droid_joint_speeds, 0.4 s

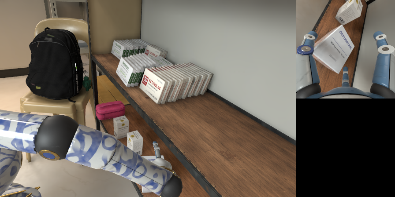R joints 34 86 16 46 43 66 -64, 674 -90 112, 32 76 -56, 91 -7 41, 142, tips 0 -82 147, 71 41 147, -71 41 147. Torso joints 194. Camera 342 -559 732, 44 75 -48, 88 -48 6

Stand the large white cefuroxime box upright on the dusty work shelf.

[-0.10, 0.12, 0.03, -0.11, 0.02, -0.08, 0.02, 0.00, 0.000, 0.000, 0.000, 0.000, 0.000, 0.000, 0.000, 0.000, 0.000, 0.000]
